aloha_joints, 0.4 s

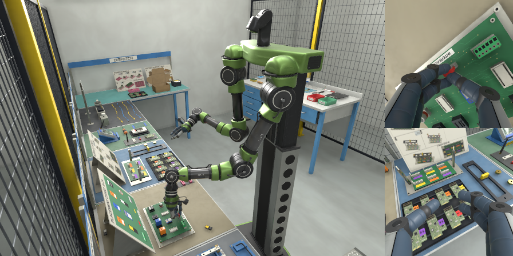R joints 55 -14 119 64 -95 39, 440 -429 1073, 80 -18 -57, -23 -97 0, 30, tips 0 -24 145, 12 23 146, -12 23 146. L joints -12 17 75 -26 -85 -113, 553 142 912, -19 -15 -97, 54 81 -23, 0, tips 0 5 143, 12 -6 146, -12 -1 143. Torso joints 780. Base. Camera 701 1094 1866, -23 -87 -43, -96 28 -5
[-0.212, 0.289, 1.313, -0.453, -1.484, -1.973, 0.00, 0.000, 0.005, 0.143, 0.012, -0.006, 0.146, -0.012, -0.001, 0.143, 0.965, -0.245, 2.079, 1.124, -1.654, 0.676, 0.23, 0.000, -0.024, 0.145, 0.012, 0.023, 0.146, -0.012, 0.023, 0.146, 0.780, 0.000, 0.000, 0.000]

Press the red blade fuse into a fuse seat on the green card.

[-0.208, 0.295, 1.271, -0.449, -1.457, -1.964, 0.00, 0.000, -0.007, 0.137, 0.012, 0.013, 0.136, -0.012, 0.007, 0.139, 0.962, -0.244, 2.078, 1.122, -1.652, 0.678, 0.24, 0.000, -0.024, 0.146, 0.012, 0.023, 0.147, -0.012, 0.023, 0.147, 0.780, 0.000, 0.000, 0.000]
